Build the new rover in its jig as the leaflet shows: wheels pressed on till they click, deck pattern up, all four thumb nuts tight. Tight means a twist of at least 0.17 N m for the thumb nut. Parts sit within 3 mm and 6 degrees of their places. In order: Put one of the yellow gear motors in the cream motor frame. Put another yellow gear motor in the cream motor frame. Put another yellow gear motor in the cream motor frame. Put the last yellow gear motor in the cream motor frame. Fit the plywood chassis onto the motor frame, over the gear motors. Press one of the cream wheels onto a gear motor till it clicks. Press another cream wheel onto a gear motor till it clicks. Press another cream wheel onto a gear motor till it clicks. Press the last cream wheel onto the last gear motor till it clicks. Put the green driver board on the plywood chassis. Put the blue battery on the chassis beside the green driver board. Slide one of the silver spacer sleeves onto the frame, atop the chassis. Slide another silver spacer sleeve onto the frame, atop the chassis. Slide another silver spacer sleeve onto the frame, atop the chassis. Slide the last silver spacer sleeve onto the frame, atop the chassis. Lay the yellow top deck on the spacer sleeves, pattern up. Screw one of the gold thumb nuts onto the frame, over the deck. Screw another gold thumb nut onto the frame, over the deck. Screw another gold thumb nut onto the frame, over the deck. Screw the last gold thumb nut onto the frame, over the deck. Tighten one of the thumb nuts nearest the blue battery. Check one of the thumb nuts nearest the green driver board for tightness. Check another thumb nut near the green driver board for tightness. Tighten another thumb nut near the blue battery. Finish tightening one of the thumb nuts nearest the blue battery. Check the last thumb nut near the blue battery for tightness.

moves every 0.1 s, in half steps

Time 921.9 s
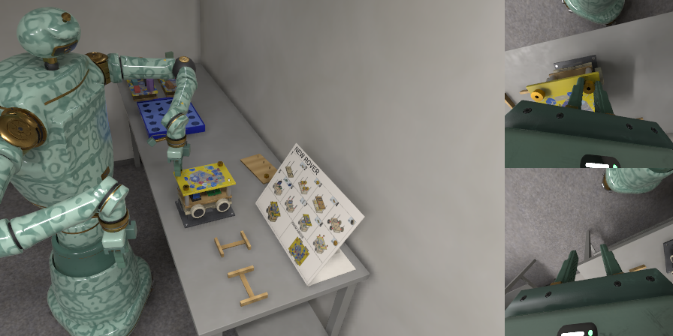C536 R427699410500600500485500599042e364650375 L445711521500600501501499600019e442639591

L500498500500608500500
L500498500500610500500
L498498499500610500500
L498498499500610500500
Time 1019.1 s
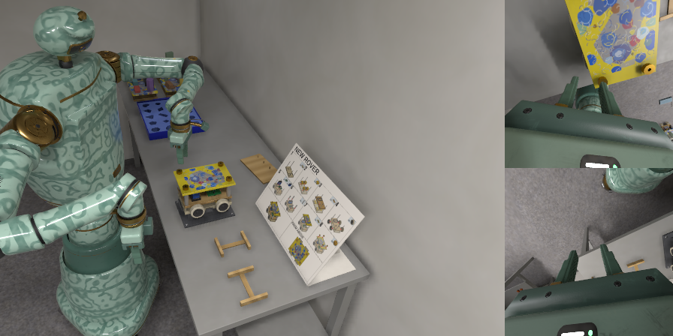C536 R436699414500600500485500599042e374650379 L448702528500600500485500401038e449642600

L483510455500504500500
L488508473
L493504486
hold
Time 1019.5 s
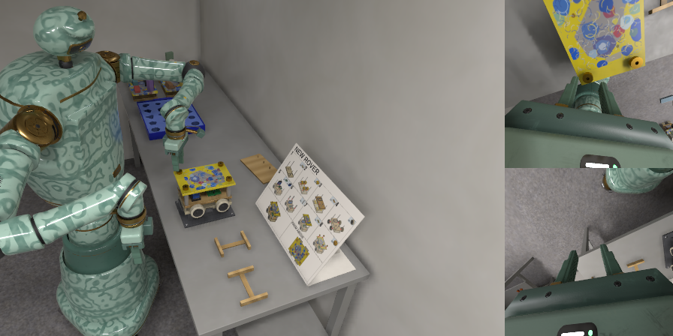C536 R436699414500600500485500599042e374650379 L445703521500600500483500401038e451643593

hold
hold
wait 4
L500502500
L500508500
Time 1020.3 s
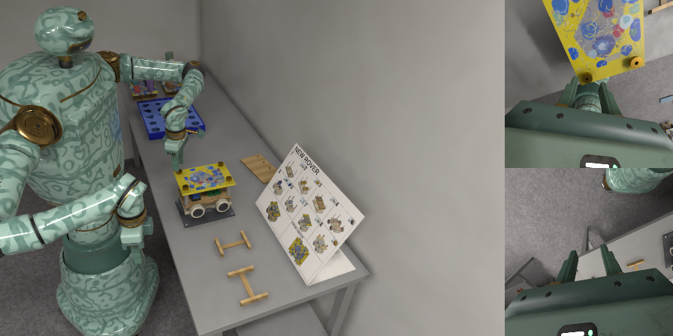C536 R436699414500600500485500599042e374650379 L445704521500600500483500401038e451643593

L499516502
L499522502
L498526504
L499526502
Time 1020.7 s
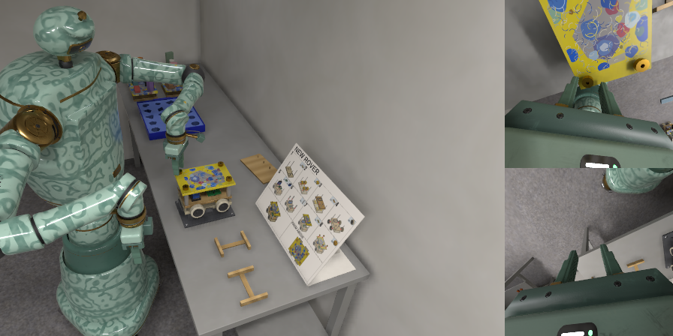C536 R436699414500600500485500599042e374650379 L445708521500600500483500401038e451646593

L499518502
L499512502
hold
hold
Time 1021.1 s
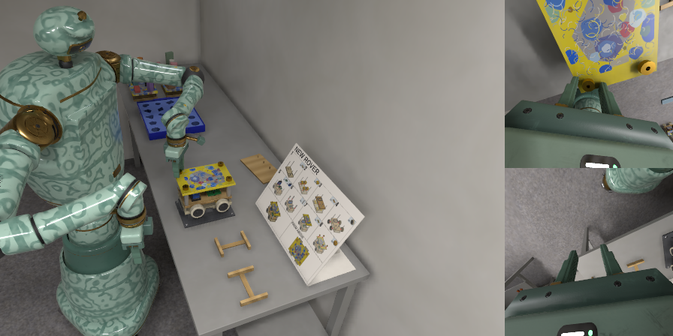C536 R436699414500600500485500599042e374650379 L445711521500600500483500401038e450648593

hold
L498500499500500500474
hold
hold
L500498500
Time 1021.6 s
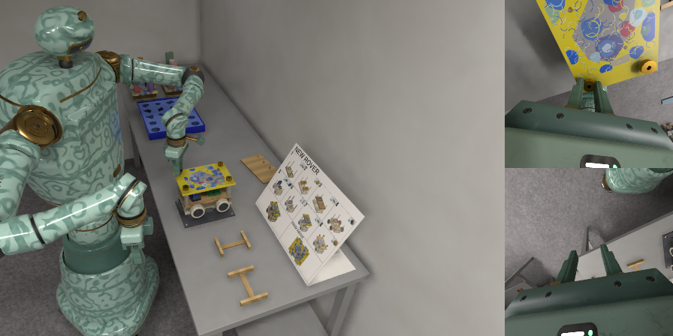C536 R436699414500600500485500599042e374650379 L445711521500600500483500401020e450648593

L500498500500510500500
L500498500500524500500
L500498500500526500490
hold
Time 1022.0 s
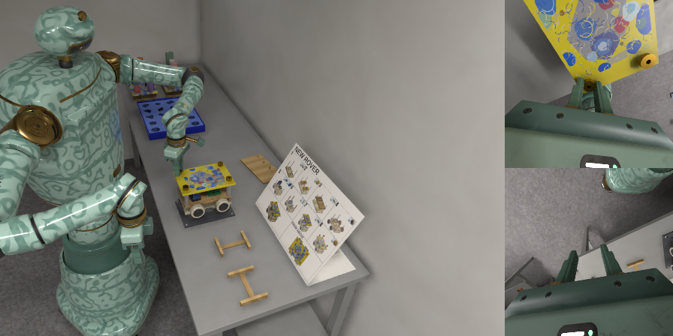C536 R436699414500600500485500599042e374650379 L445711521500600500471500404020e450649593

hold
hold
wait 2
L500498500500518500500
L500498500500536500500
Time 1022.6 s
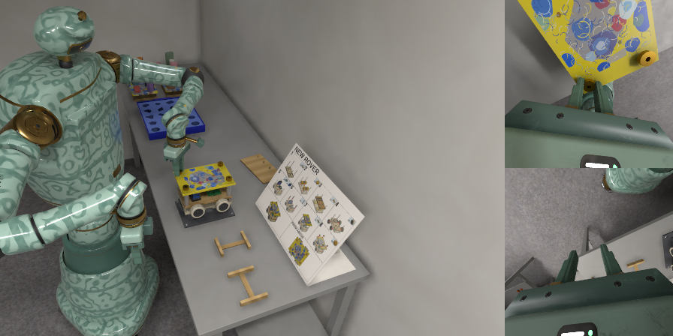C536 R436699414500600500485500599042e374650379 L445711521500600500469500405019e450649593

L500498500498546499500
L500498500498550499500
L500498500500548500500
L498498499500542500500
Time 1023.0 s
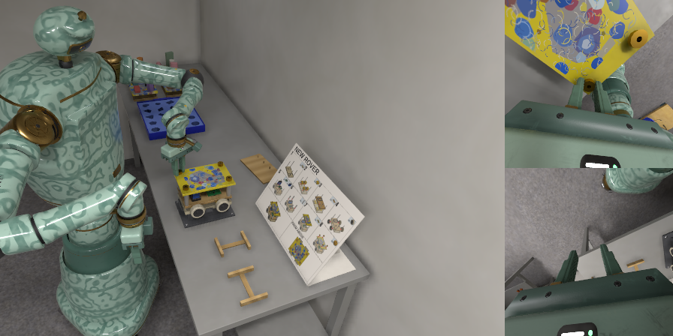C536 R436699414500600500485500599042e374650379 L445711521500600500436500423019e450651593

L498498499500526500500
hold
hold
L498498499500516500500
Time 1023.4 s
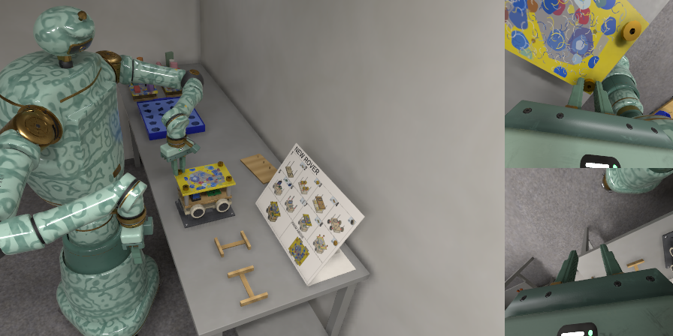C536 R436699414500600500485500599042e374650379 L445711521500600500428500431019e449652593

L498498499500532500500
L498498499498538499500
L498498499498536499500e495516502
L498498499500524500500
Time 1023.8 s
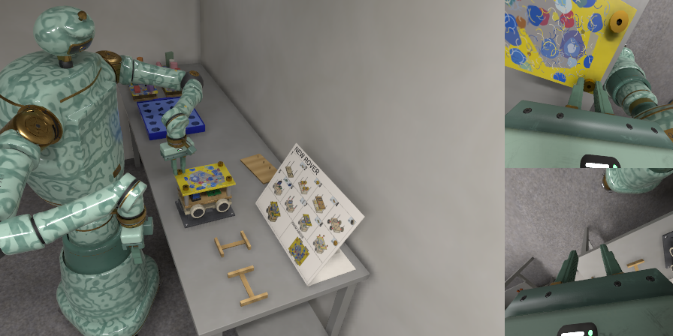C536 R436699414500600500485500599042e374650379 L445711521500600500415500447019e449654594

hold
hold
L498498499500514500500
L498498499500524500500
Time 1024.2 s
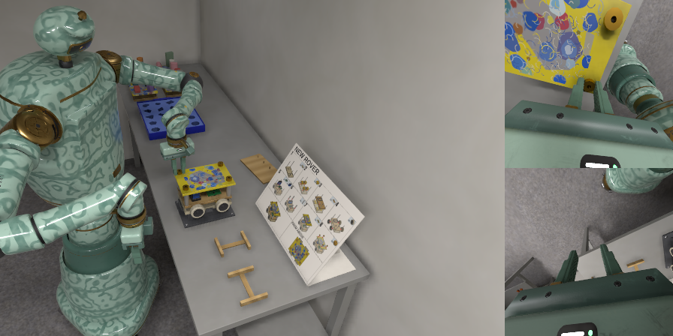C536 R436699414500600500485500599042e374650379 L445711521500600500411500454019e449655593

L498498499500520500500
hold
hold
L498498499500502500514
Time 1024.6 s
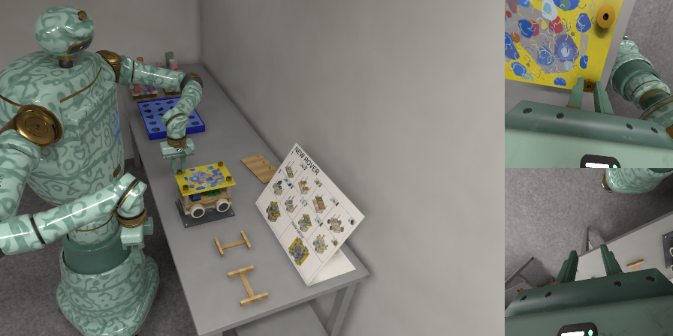C536 R436699414500600500485500599042e374650379 L445711521500600500407500463019e449655593

hold
hold
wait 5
L499500502
hold
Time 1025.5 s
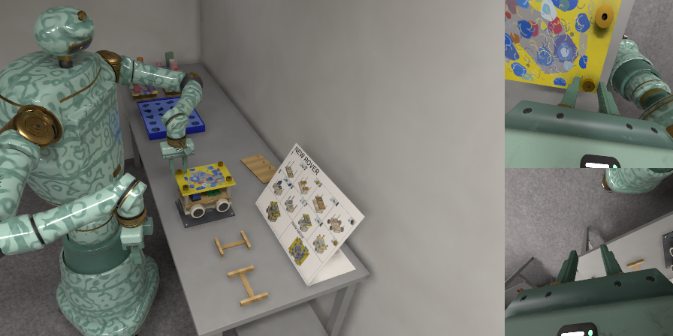C536 R436699414500600500485500599042e374650379 L445711521500600500407500464033e449655593

hold
hold
L499488502
L498476499500498500500
L500462496500492500500
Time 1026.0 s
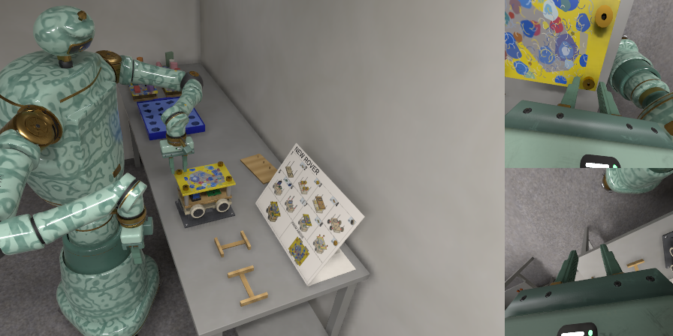C536 R436699414500600500485500599042e374650379 L445709521500600500407500463033e449653594

L502454490500484500500
L509458480500468500500
L513468471500450500500
L515486463499434502500
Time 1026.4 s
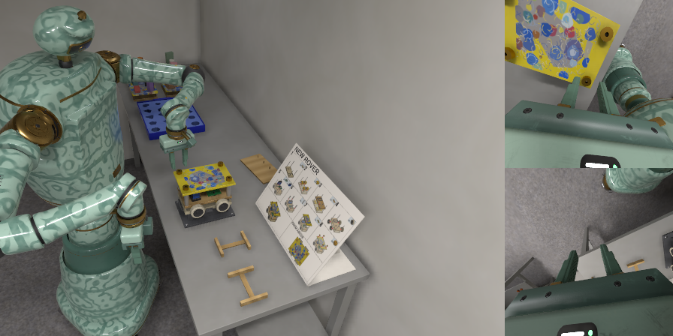C536 R436699414500600500485500599042e374650379 L447701518500600500415500448033e452645589

L516500455499424502505
L520508452500420500500
L520510452500420500500
L518510455498422499500
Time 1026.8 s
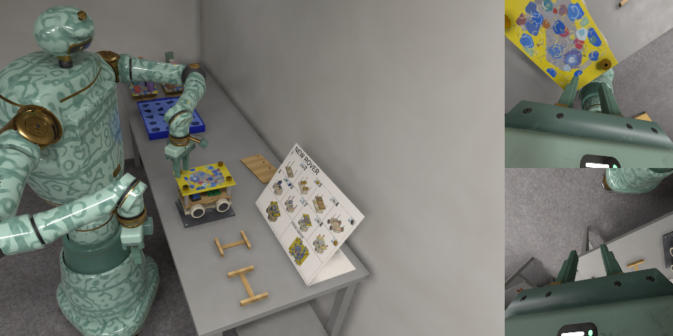C536 R436699414500600500485500599042e374650379 L451702508499600500462500407038e453641579

L516508459498428499500
L513506466500442500500
L510504474500456500500
L505502485498474499500
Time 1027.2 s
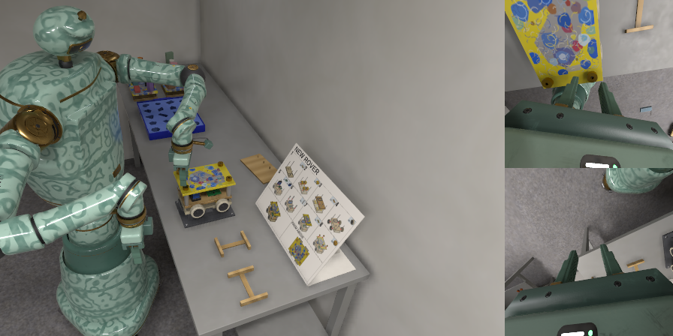C536 R436699414500600500485500599042e374650379 L454703501499600500502500400038e454638572

L502500495498488499500
L499500497
hold
hold
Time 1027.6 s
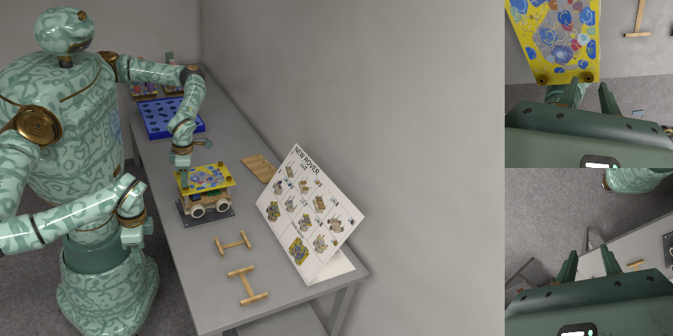C536 R436699414500600500485500599042e374650379 L455704499500600500511500401038e453638571

hold
hold
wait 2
L499502502
L499506502
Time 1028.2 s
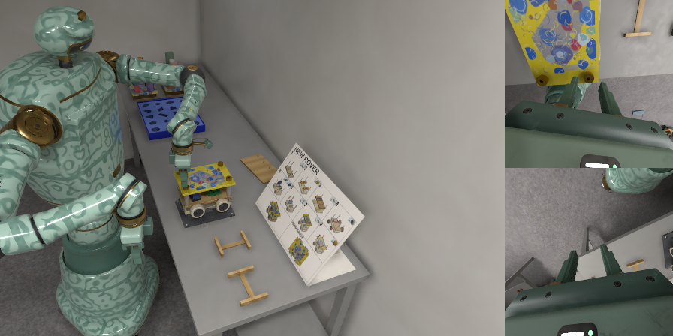C536 R436699414500600500485500599042e374650379 L454704499500600500511500401038e453639571

L499514502
L500522500
L502524501
L500522500
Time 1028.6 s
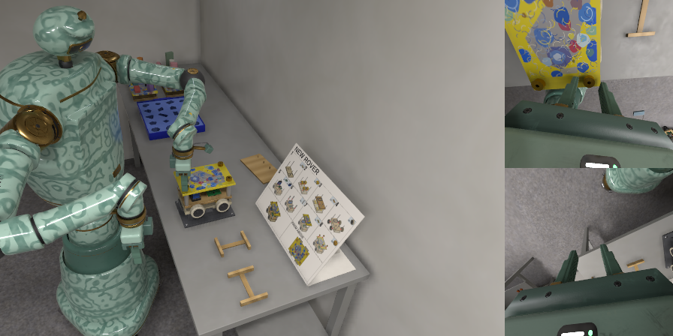C536 R436699414500600500485500599042e374650379 L455708499500600500511500401038e453641571

L500516500501498498500
L500510500
hold
L499502502
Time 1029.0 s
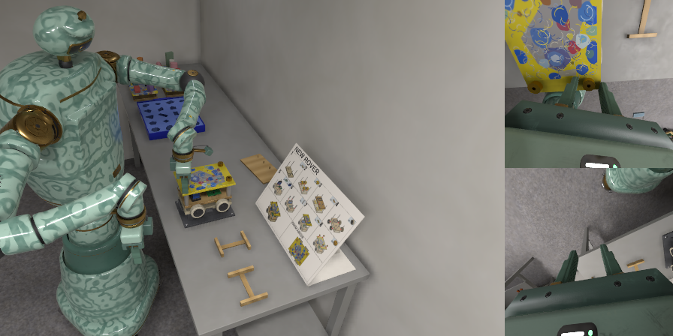C536 R436699414500600500485500599042e374650379 L455711499500600500512500401038e453643570

hold
hold
L500498500500500500474
hold
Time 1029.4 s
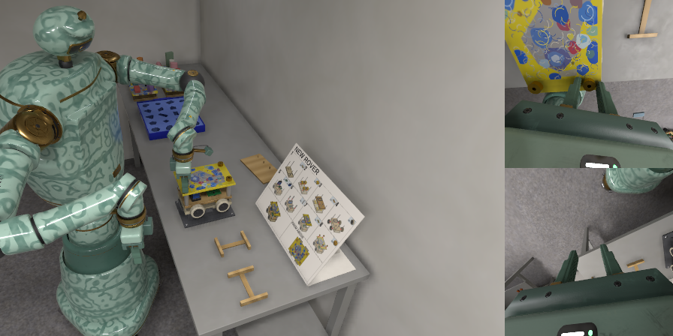C536 R436699414500600500485500599042e374650379 L455711499500600500512500401020e453643571

hold
hold
L500498500500502500500
L500498500500516500500
L500498500500528500490
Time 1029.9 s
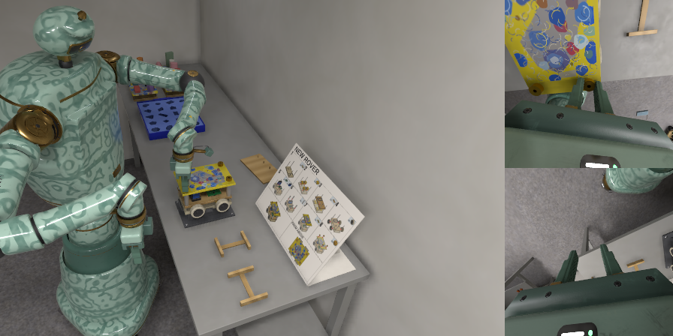C536 R436699414500600500485500599042e374650379 L455711499500600500505500400020e453643570

L498498499500522500500
hold
hold
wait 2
L497498501498518499500
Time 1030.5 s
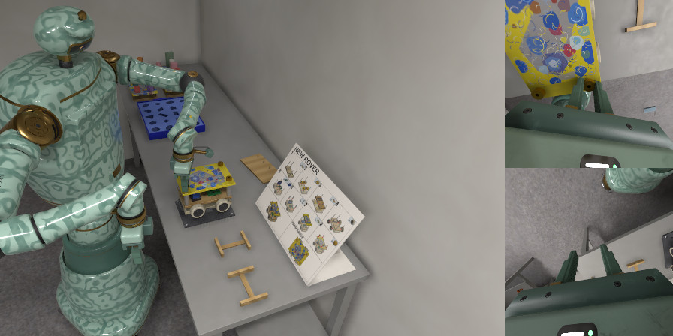C536 R436699414500600500485500599042e374650379 L455711499500600500498500400019e453644570

L497498501498534499500
L498498499500542500500
L498498499500540500500
L498498499500526500500
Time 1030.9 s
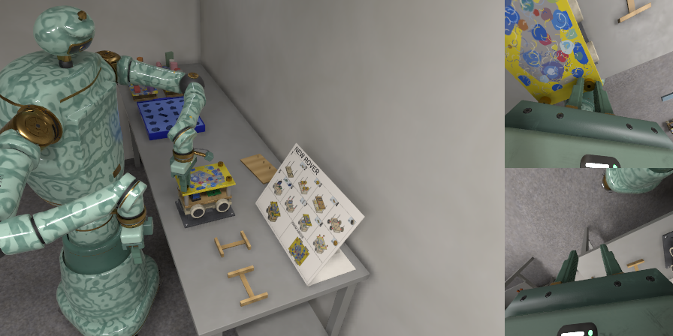C536 R436699414500600500485500599042e374650379 L455711499500600500476500403019e453646571

hold
hold
L498498499500514500500
L498498499500524500500
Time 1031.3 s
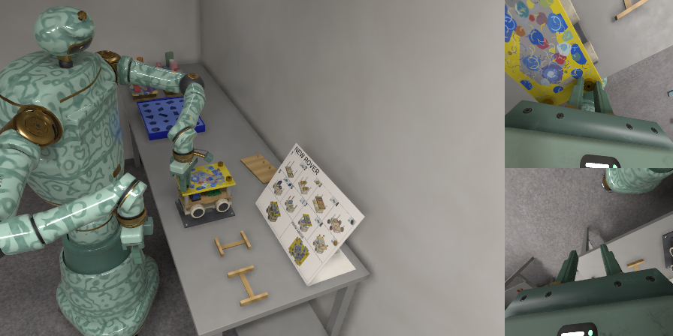C536 R436699414500600500485500599042e374650379 L455711499500600500466500406019e453646571

L498498499500520500500
hold
hold
L500498500500492500500
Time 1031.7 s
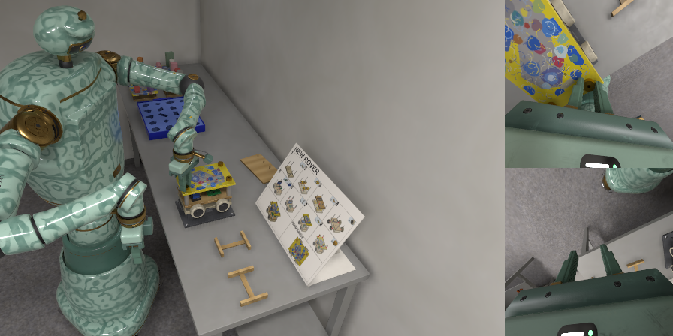C536 R436699414500600500485500599042e374650379 L455711499500600500459500409019e453647571

L500498500500486500500
L499498502500486500500
hold
hold
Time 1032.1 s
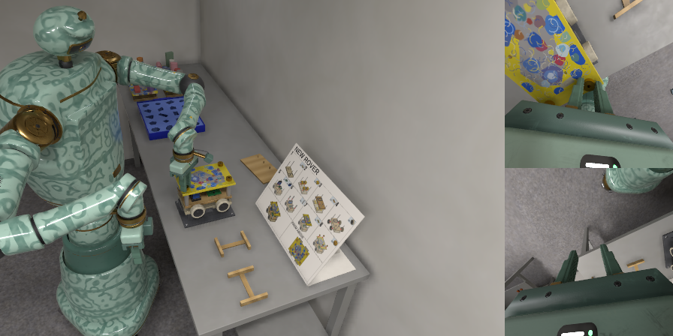C536 R436699414500600500485500599042e374650379 L455711499500600500465500406019e453646571

L497498501500510500500
L497498501500520500500
L499498502498518499500
hold
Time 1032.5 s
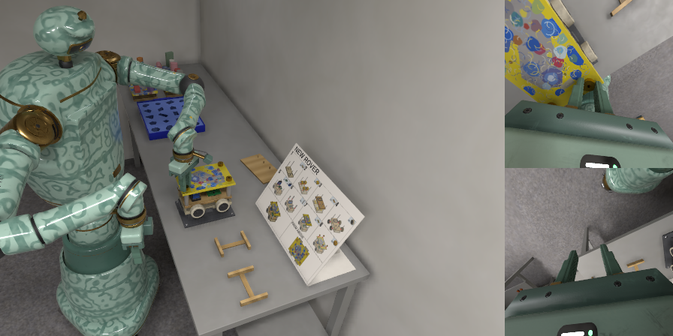C536 R436699414500600500485500599042e374650379 L455711499500600500458500409019e453647571

L500498500500504500500
hold
hold
L500498500500502500514
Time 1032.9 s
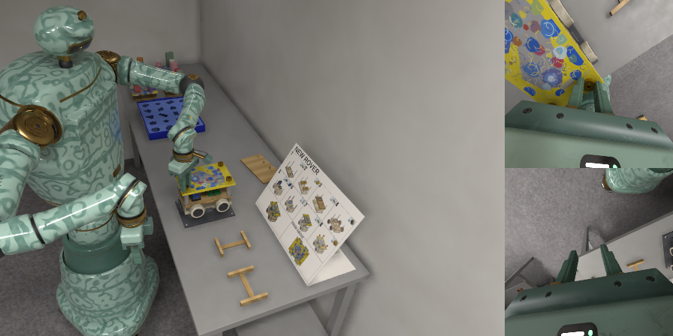C536 R436699414500600500485500599042e374650379 L455711499500600500456500410025e453647571

hold
hold
hold
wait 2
L498486499
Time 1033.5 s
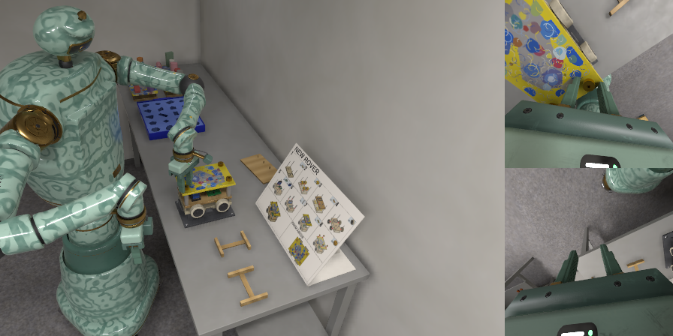C536 R436699414500600500485500599042e374650379 L455711499500600500455500411033e453647571

L497472503
L493458516500498500500
L487454534500494500500
L475468559500492500500
